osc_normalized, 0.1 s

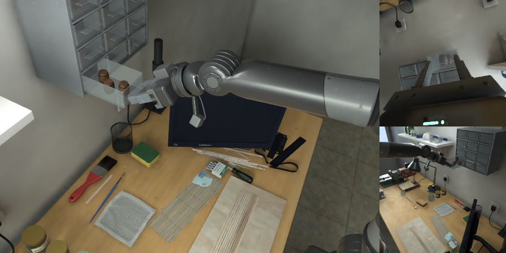R 676 -4 502, 82 0 -57, -1 100 -1, 55. Camera 343 501 1000, 26 -66 -71, -89 -45 9

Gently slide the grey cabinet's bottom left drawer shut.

[0.018, 0.001, 0.000, 0.000, 0.000, 0.000, 0.09]
